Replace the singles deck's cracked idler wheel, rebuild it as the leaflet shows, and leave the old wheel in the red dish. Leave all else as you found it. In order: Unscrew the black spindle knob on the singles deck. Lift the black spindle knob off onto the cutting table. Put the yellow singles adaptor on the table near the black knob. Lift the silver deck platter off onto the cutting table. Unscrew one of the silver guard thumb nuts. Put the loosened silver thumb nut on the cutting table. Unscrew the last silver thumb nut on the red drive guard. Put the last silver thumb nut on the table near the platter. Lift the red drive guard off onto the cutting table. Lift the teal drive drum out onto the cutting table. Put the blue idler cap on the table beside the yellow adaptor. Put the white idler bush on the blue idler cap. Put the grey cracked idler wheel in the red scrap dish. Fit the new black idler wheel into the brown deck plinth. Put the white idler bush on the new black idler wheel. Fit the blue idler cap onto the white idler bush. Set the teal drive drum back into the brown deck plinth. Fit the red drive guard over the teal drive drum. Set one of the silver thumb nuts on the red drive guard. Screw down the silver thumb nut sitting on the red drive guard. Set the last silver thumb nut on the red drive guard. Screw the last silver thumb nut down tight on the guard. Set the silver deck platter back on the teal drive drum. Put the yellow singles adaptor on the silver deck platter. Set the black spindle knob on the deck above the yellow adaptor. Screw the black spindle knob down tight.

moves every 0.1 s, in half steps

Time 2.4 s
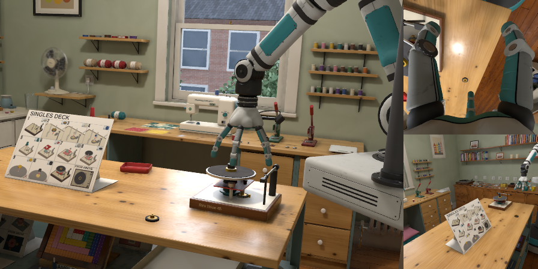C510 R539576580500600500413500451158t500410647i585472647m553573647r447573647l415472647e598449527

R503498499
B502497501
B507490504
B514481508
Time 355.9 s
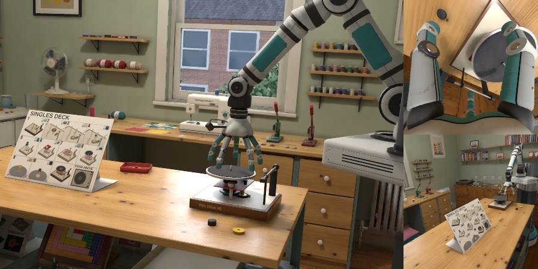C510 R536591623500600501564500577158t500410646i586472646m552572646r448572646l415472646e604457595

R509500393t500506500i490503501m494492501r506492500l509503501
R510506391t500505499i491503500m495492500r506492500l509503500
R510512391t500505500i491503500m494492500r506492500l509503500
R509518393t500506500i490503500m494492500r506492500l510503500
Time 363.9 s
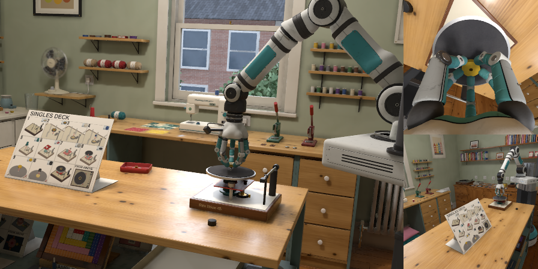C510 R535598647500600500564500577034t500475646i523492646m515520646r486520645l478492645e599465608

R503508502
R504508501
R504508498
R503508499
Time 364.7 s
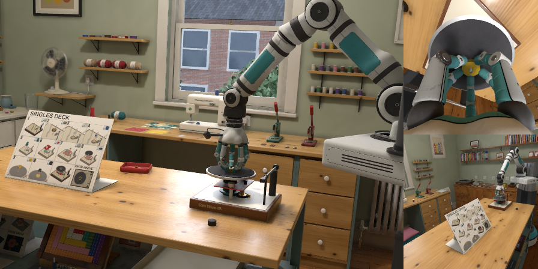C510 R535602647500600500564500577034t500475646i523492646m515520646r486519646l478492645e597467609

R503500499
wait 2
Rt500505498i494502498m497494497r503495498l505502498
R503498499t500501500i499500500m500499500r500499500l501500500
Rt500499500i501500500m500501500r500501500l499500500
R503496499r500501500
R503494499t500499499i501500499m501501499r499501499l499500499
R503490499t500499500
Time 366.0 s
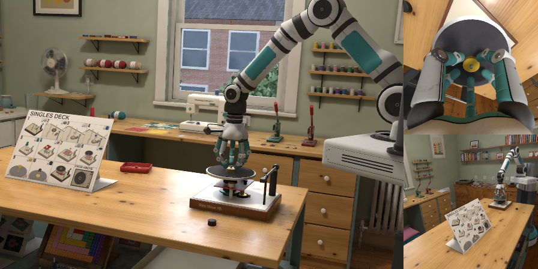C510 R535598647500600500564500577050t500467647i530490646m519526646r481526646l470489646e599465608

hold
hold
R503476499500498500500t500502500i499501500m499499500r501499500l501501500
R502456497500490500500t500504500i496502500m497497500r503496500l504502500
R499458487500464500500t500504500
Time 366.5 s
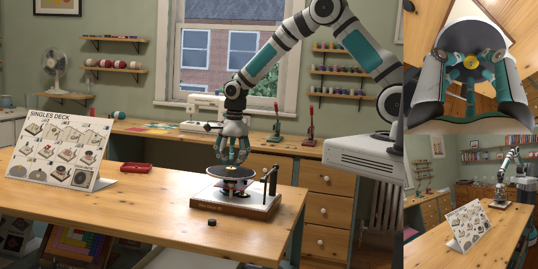C510 R535595647500600500563500578050t500467646i531490646m519527646r481527646l469489646e600463607

R495474475500436500500t500505500i496501500m497496500r503496500l504502500
R490486464500414500500t500501500i499500500m500499500r501499500l501500500
R489494459500402500500t500504499i494502498m497495498r503495498l506502498
R489500459500398500500t500501500i499500500m499499500r501499500l501500500
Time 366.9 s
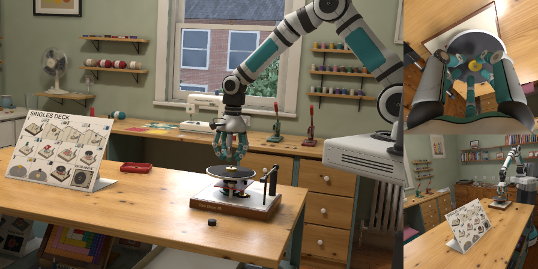C510 R533591639500600500507500600040t500472646i527491646m517523646r484522646l473491646e601461603

R489502459500396500500i498501499m499498499r501498499l502501499
R491504460500396500500t500505499i494502498m496495498r504495498l506502498
R489506459499396502500t500499500i501500500m500501500r500501500l499500500
R490508457499396502500t500503499i496501499m497496499r503496499l504501499
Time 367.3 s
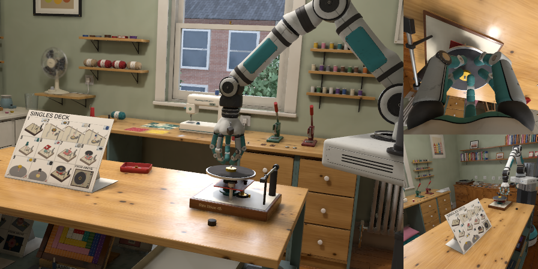C510 R530592631500600500435500576032t500475646i522493645m514519645r487519645l478493645e599461600

R490510457500396500500t500498501i503499502m502502502r498503502l497499502
R491510460500396500500
R491510460500396500500
R489512459500396500500
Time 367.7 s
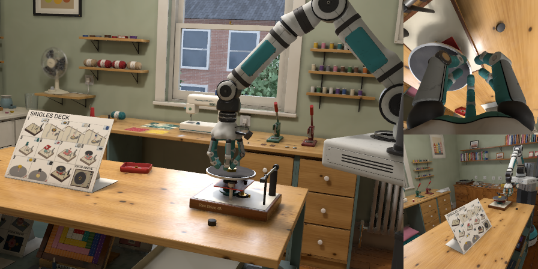C510 R527594623500600500402500519035t500474646i524492646m515520646r485521646l476492646e597462596

R489514459500396500500
R489514459500396500500
R489514459500396500500
R490516457499396502500
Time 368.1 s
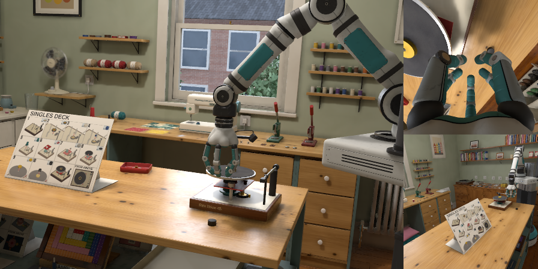C510 R524598613500600500423501437037t500474647i525492647m516521647r485521647l475492646e594463593

R492518458499396502500
R492520458500396500500
R489520459500396500500
R489522459500396500500
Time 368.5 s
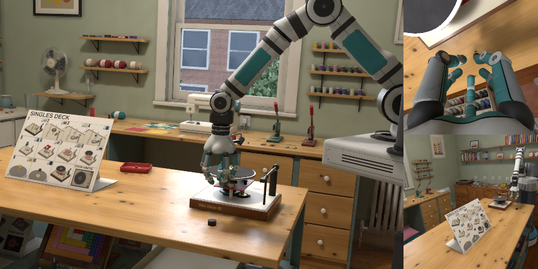C510 R521603604500600500489500401037t500474647i525492647m516521647r485521647l475492646e590466589

R489526459500396500500
R489532462500402500500
R492538466499412502500
R496544478499444502500
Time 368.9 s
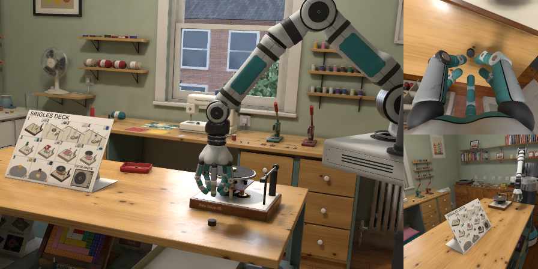C510 R518610596500600500558500418037t500474647i525492647m516521647r485521647l475492646e585470586

R502544489500474500500
R504526498
R503506499
hold
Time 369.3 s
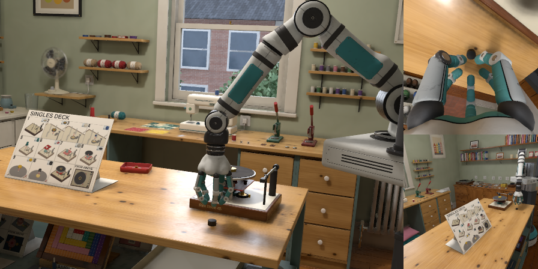C510 R518616594501600500567500426037t500474647i525492647m516521647r485521647l475492646e582474586

hold
hold
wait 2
R504516501
R504534501
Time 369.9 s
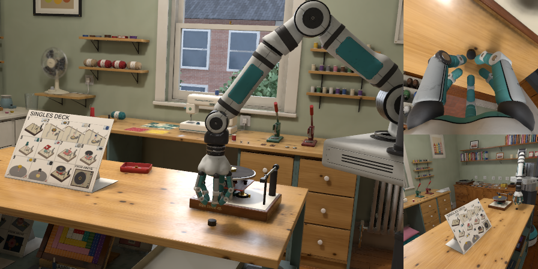C510 R519617594500600500567500425037t500474647i525492647m516521647r485521647l475492646e581475586

R504550501
R503556499
R503550499
R503538499
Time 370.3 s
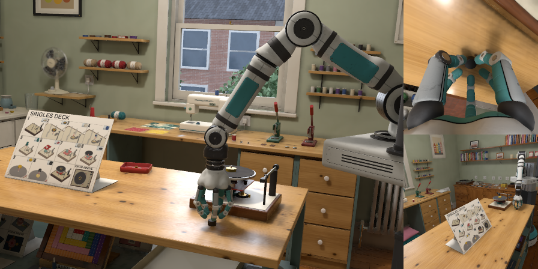C510 R519628594501600500567500425037t500474647i525492647m516521647r485521647l475492646e576482587

R502524501
R504516501
hold
R503500499
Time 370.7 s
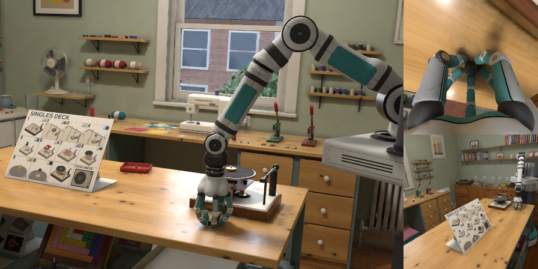C510 R519633594500600500567500425037t500474647i525492647m516521647r485521647l475492646e574485587

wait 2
Rt500502500i498500500m499499500r501498500l501501500
Rt500505500i495501500m497496500r503496500l504502500
hold
Rt500505500i495502500m497496500r503496500l505501500
Rt500505500i495502500m497496500r503495500l505501500
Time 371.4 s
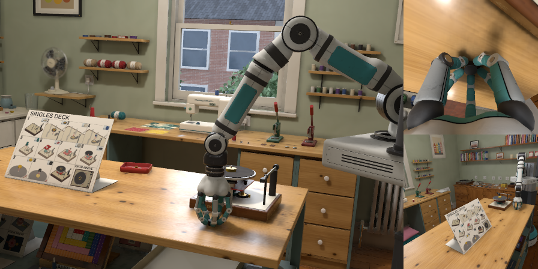C510 R519633594500600500567500425028t500478647i521493647m513518647r487518647l479493647e574485587

Rm497496500l505501500
Rt500503499i496501498m497496498r503496498l504501498
Rt500507496i490503494m493491494r506491494l510503495
Rt500511493i484505490m490486490r510486490l515505491
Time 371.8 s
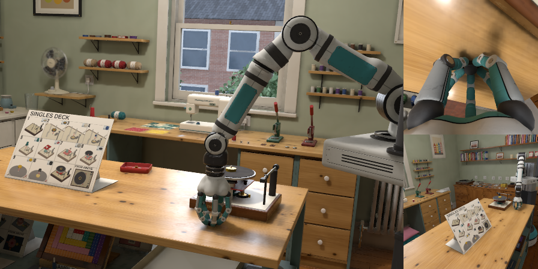C510 R519633594500600500567500425024t500480647i519494647m512516647r488516647l481494647e574485587

Rt500512493r510486490l515506491
Rl515506491
Rt500511494m490488491r510487491
hold
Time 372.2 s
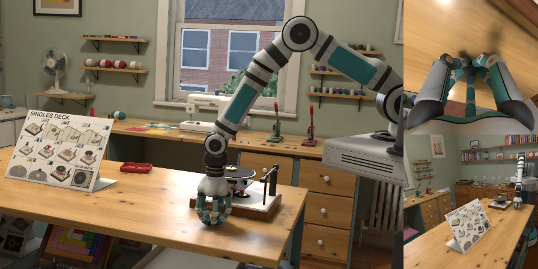C510 R519633594500600500567500425023t500481646i518494646m512515646r489515646l481494646e574485587

hold
R503482499
R503464502
R507440512
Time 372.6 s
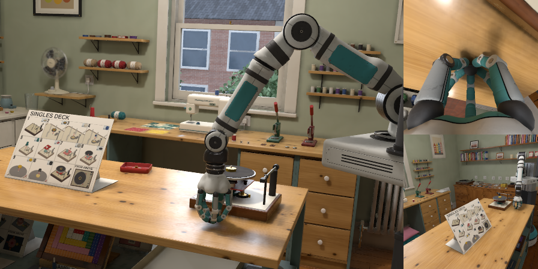C510 R519630595500600500567500425023t500481646i518494646m512515646r489515646l481494646e576483587

R509426526
R514418543
R520418557
R525422567
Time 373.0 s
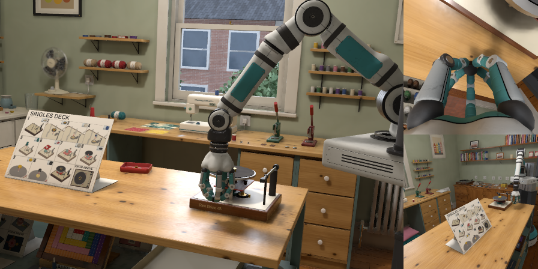C510 R521613603500600500567500425023t500481646i518494646m512515646r489515646l481494646e585472590

R525428574
R527434578500500500500
R528438581i485503492m489489492r511487491
R528444584
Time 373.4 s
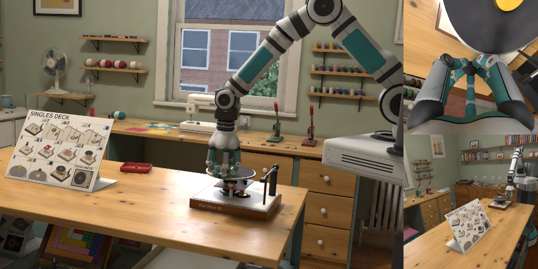C510 R526599620500600500567500425023t500481646i518494646m512515646r489515646l481494646e595464596

R529448587
R529454589
R530464588
R528482574
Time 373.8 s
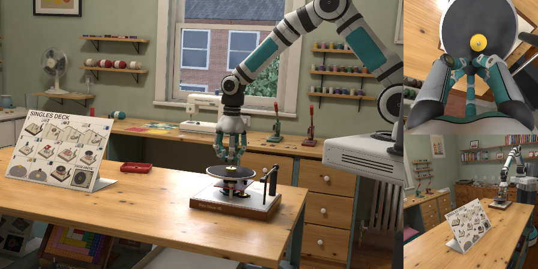C510 R531590637500600500567500425023t500481646i518494646m512515646r489516646l481494646e601461603

R522502558
R512522532
R505530511
R503520499
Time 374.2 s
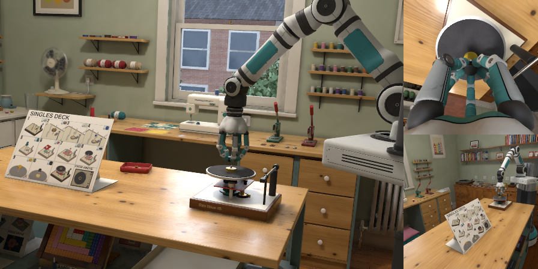C510 R535593647500600500567500425023t500481646i518494646m512515646r489516646l481494646e600463607

R503506499
hold
hold
hold
R503500499
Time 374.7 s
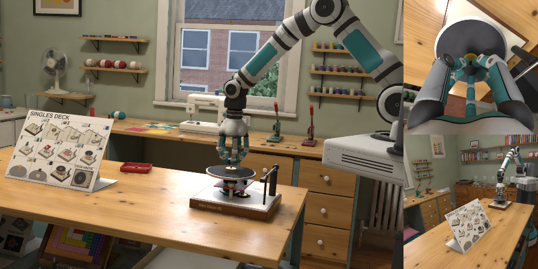C510 R535594647500600500567500425023t500481646i518494646m512515646r489516646l481494646e600464607

R503502499
R503506499
R503508499
R503510499
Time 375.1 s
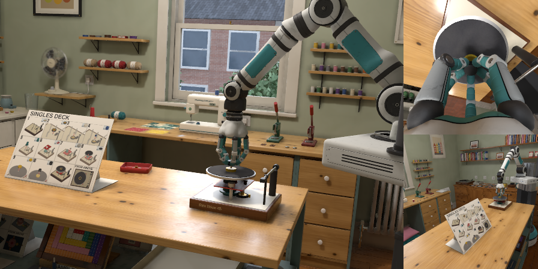C510 R535596647500600500567500425023t500481646i518494646m512515646r489516646l481494646e599464608

R503510499
R503508499
R503508499
hold
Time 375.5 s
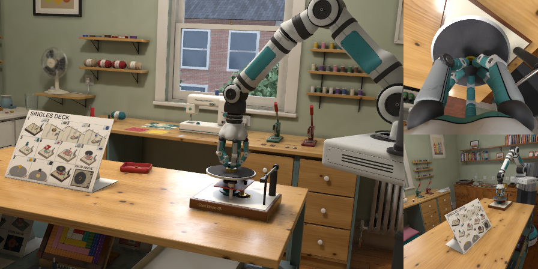C510 R535598647500600500567500425023t500481646i518494646m512516646r489516646l482494646e598466608

hold
R503500499500544500500
R503500499500588500500
R503500499500606500500
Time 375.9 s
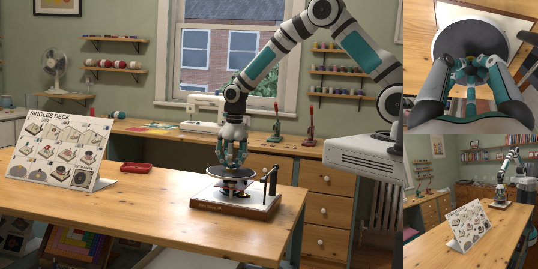C510 R535598647500600500531500405023t500481646i518494646m512516646r490516646l482495646e598466608

R503500499500608500500t500510495i486504492m488489492r510486490l513505492
R503500499500610500500
R503500499500608500500
R503500499500608500500
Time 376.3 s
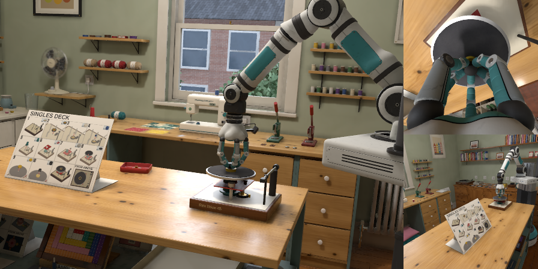C510 R535598647500600500454500411023t500481646i518494646m512516646r490516646l482495645e598466608

R503500499500608500500
R503500499500608500500
R503500499500606500500
R503500499500606500500
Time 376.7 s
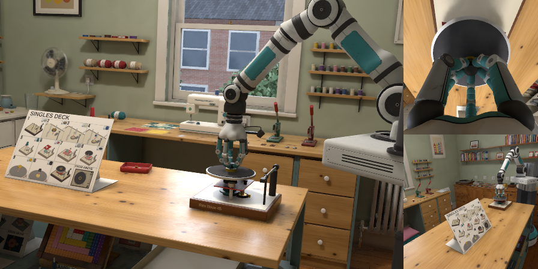C510 R535598647500600500408500462023t500481646i518494646m512516646r490516646l482495645e598466608

R503500499502608501500
R503500499502608501500
R503500499499608502500i486505492r509486490l513505493
R502500501499608502500
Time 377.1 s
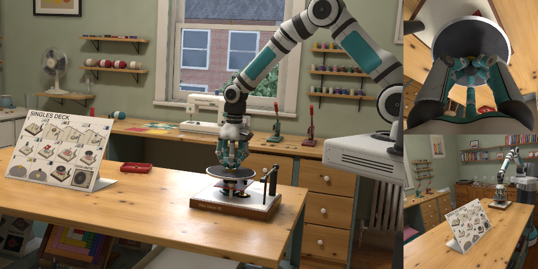C510 R535598647500600500408500539023t500481646i518494646m512516646r489516646l481494645e598466608

R502500501500606500500
R502500501500606500500
R502500501500608500500
R503500499500608500500
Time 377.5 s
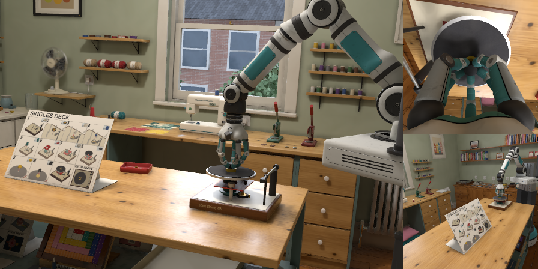C510 R535599647501600500473500596023t500481646i518494646m512516646r489516646l481494645e598466608

R503500499500606500500
R503500499502606501500
R504500501502608501500
R504500501500608500500
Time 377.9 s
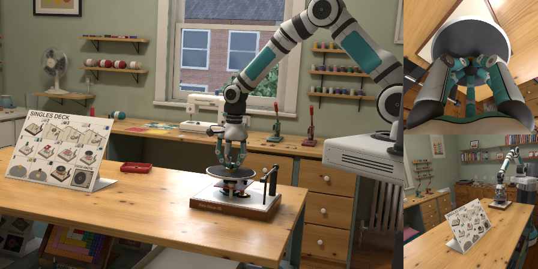C510 R535599647500600500550500586023t500481646i518494646m512516646r489516646l481494645e598466608

R503500499500608500500
R503500499500608500500
R503500499500606500500
R504500501500606500500
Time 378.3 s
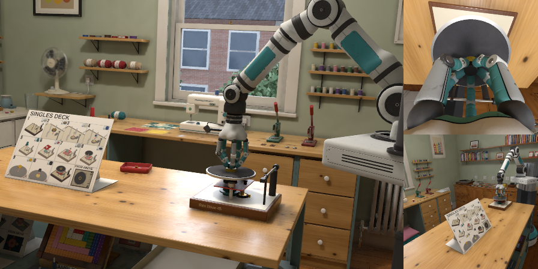C510 R535599647500600500597500525023t500481646i518494646m512516646r489516646l481494645e598466608

R503500499500608500500
R503500499500588500500
R503500499500546500500
hold
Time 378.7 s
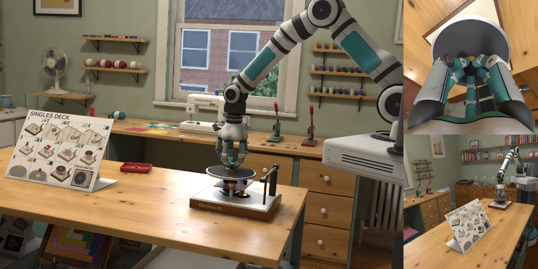C510 R535599647500600500597500475023t500481646i518494646m512516646r489516646l481494645e598466608

hold
Rt500508496i489503495m490491494r509489493l511504495
Rt500503498i496501498m496496498r503496497l504502498
Rt500499500i501500500m501500500r499500500l499500500
hold
Rt500499500m500501500r500501500
Rt500499500i501500500m500501500r500501500l499500500
Rt500498500i502499500m501502500r499501500l498499500
hold
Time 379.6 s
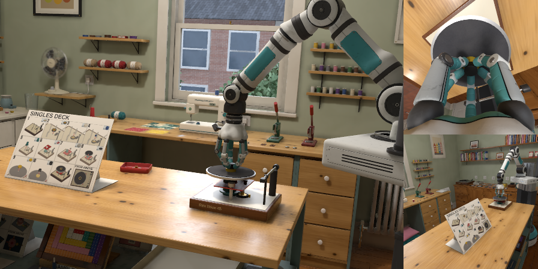C510 R535599647500600500597500475028t500479646i520494646m514518647r487518646l479494646e598466608

hold
Rt500499500i501499500r499501500
R503498499500494500500t500499500i501499500
R503496499500460500500t500499500i501500500m500501500r499501500
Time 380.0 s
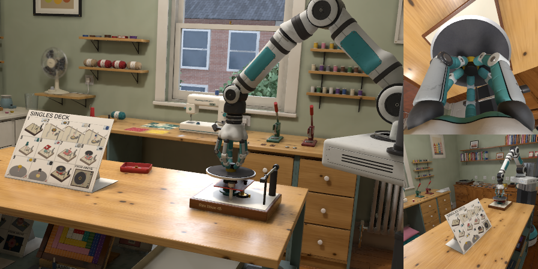C510 R535599647500600500598499480031t500477646i522493646m514519647r486519646l478493646e598466608

R503492499500420500500i501500500r499501500l499500500
R503492499499398502500t500499501l499500501
R504496501499394502500
R503498502500392500500
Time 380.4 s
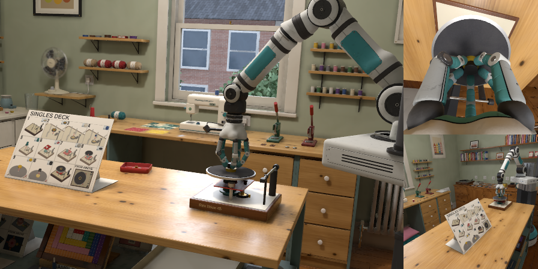C510 R535598647500600500586500551033t500476647i523493646m514520647r486519646l477493647e598465608

R502498501502392501500
R501498498500394500500
R503498499500394500500
R503498499500392500500
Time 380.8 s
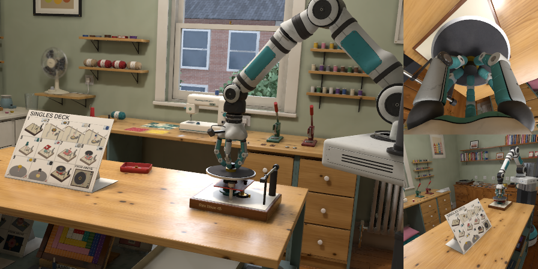C510 R535598647500600500523500597033t500476647i523493646m514520647r486520646l477493647e598466608

R504498501500392500500
R503498499500394500500
R503498499500394500500
R503498499500394500500
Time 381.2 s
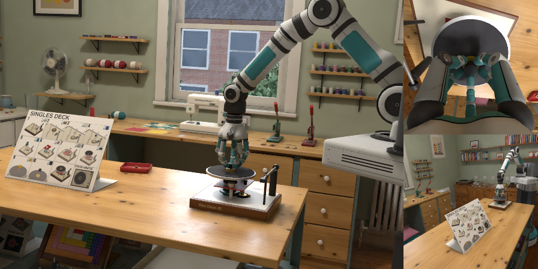C510 R535598647500600501447500585033t500476647i523493646m514520647r486520646l477493647e598465608

R503498499500392500500
R503498499500392500500
R503498499500394500500
R504498501500394500500
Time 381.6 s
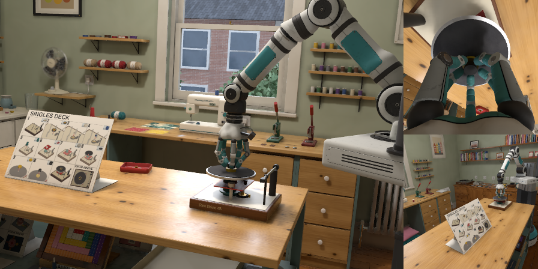C510 R535598647500600500402500521033t500476647i523493646m514520647r486520646l477493647e598465608

R504498501500394500500
R503498499500392500500
R503498499500392500500
R503498499500394500500
